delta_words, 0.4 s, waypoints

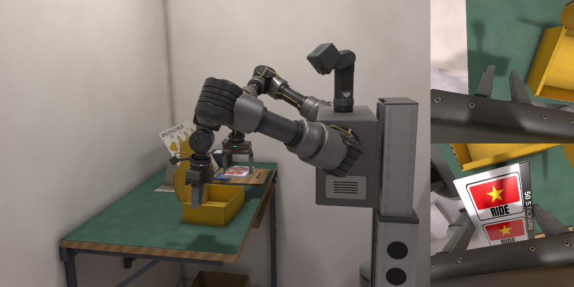R 76 437 1611, 1 100 1, -94 1 35, 99. L -76 435 1226, -13 99 5, 37 0 93, 27. Base. Camera 553, -1 20 98, 100 4 0

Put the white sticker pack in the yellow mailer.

R left 55 down 3 near 136 tipaway 0 close 10 L right 0 tipaway 0 B500500500
